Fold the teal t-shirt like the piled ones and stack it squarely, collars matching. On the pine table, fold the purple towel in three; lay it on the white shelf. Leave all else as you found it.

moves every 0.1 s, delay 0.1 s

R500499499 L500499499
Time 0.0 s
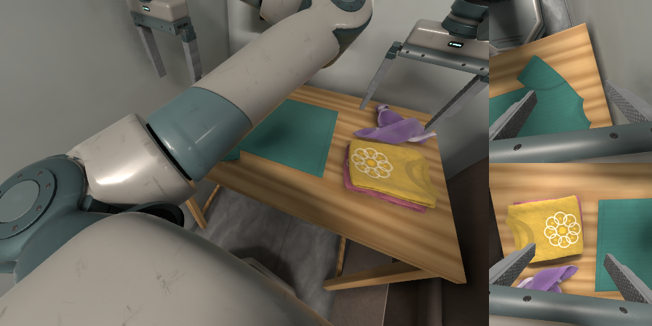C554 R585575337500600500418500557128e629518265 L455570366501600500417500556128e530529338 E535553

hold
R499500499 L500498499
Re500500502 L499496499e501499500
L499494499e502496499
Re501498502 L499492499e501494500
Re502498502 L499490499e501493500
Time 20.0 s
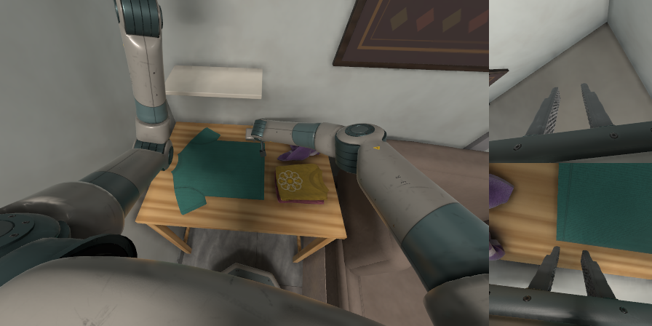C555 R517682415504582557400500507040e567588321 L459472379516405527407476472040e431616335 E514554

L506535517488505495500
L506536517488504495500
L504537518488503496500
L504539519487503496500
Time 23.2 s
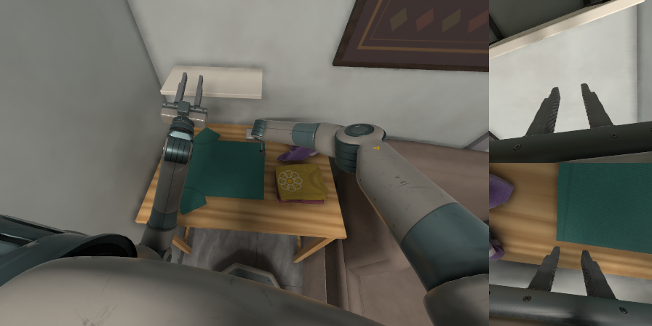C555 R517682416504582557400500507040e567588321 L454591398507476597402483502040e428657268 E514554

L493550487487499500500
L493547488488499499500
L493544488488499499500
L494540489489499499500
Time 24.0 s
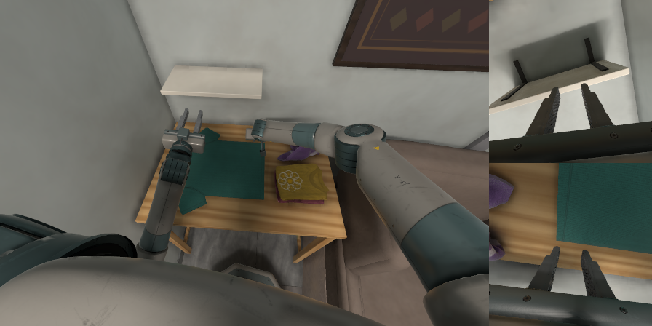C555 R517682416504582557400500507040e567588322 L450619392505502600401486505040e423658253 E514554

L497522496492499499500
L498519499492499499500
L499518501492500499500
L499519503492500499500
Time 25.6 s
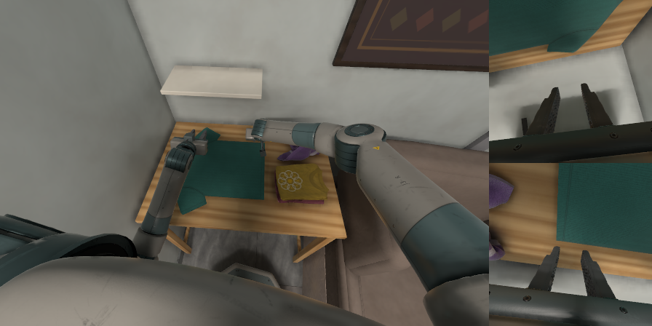C555 R517682416504582557400500507040e567588321 L448653400504544590400495507040e420656264 E514554

L500523508489500498500
L500520511490500499500
L500518514490500499500
L500516517491500500500
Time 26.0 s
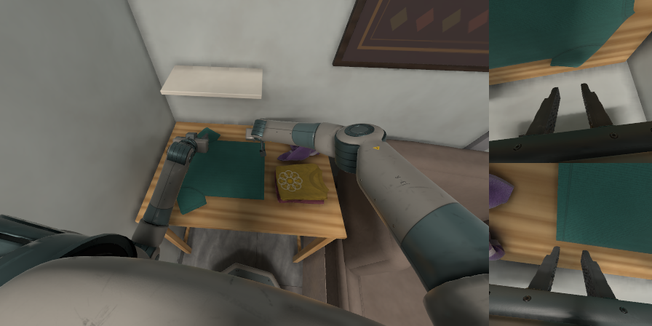C555 R517682416504582557400500507040e567588321 L448662405505556583400498507040e420655273 E514554

L500516518491500500500
L499516519492500500500
L499515520492500499497
L499514521492500499500
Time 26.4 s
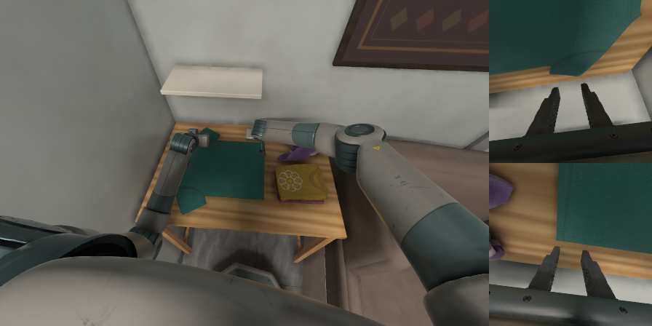C555 R517682416504582557400500507040e567588321 L447668411505564577400499507037e421653282 E514554

L500514521492500499500
L500513522494500500500
L500513522495500500500
L499512523
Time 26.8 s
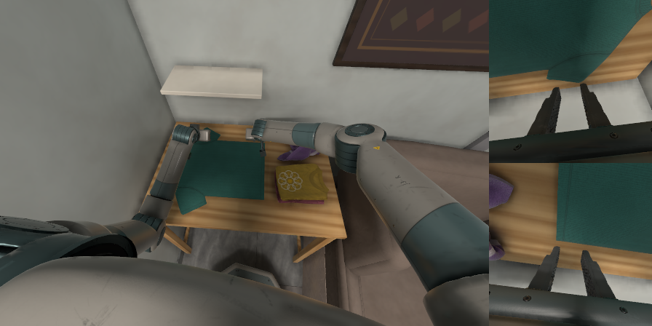C555 R517682415504582557400500507040e567588321 L447673419505570571400500507037e422649291 E514554

L499512524497500500500
L499512525
L500512525498500500500
L500512525498500501500
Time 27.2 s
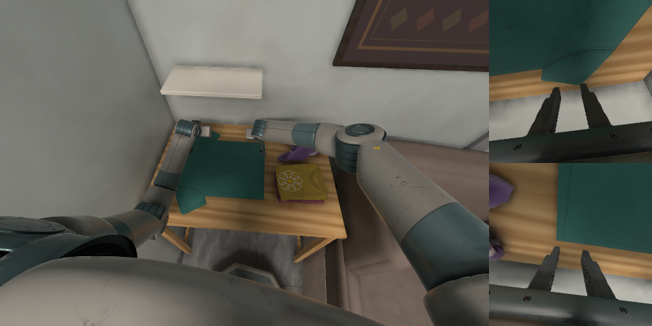C555 R517682415504582557400500507040e567588321 L446678428505572569400500507037e424646299 E514554

L500511526498500501500
L500510527498500501500
L500510526498500500500
L500506518
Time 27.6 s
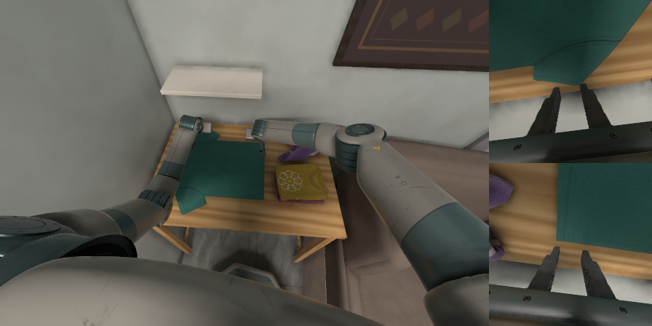C555 R517682415504582557400500507040e567588321 L446682437505574567400500507037e427641308 E514554

L500502509499500500500
hold
hold
hold
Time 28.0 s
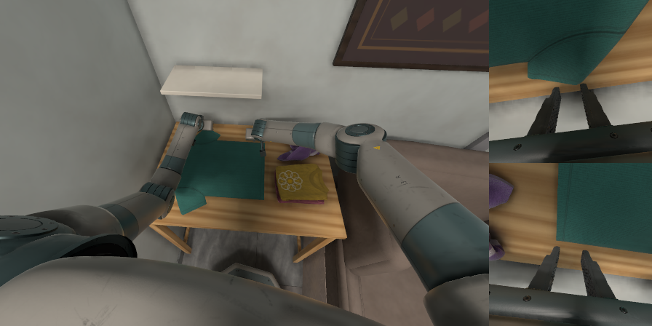C555 R517682415504582557400500507040e567588321 L446683440505574567400500507037e428640310 E514554

hold
hold
hold
L500498500
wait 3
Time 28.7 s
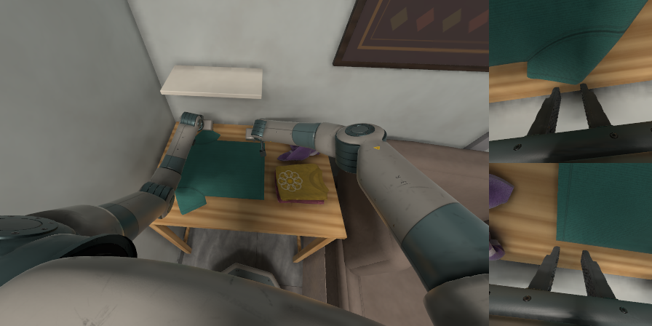C555 R517682415504582557400500507040e567588321 L446683440505574567400500507037e428639311 E514554

R501506501 L500505503
R502513504 L500511506
R502517505 L500514508
R501515505 L500513507
R501512502 L501510504
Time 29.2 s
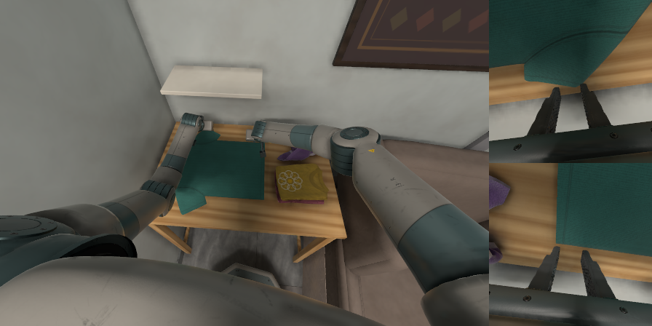C555 R517686417504582557400500507040e564591320 L446686442505574567400500507037e429638312 E514554

R501508500 L501507501
R501505499 L501505500
R500504499 L501504499
R500503499 L501504499
